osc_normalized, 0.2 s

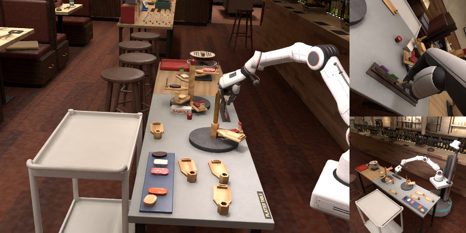R 763 -376 74, 14 -28 -95, 89 46 -1, 0, tips 21 57 176, 23 76 178, 9 62 93, -14 58 82, -30 58 75. Base. Camera 52 1447 789, 45 -80 -39, -86 -51 5

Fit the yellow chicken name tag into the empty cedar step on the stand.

[-0.136, 0.008, 0.184, -0.028, 0.010, -0.061, 1.00, 0.000, 0.000, 0.000, 0.000, 0.000, 0.000, 0.000, 0.004, -0.009, -0.003, 0.006, -0.006, -0.002, 0.003, -0.006, 0.000, 0.000, 0.000]
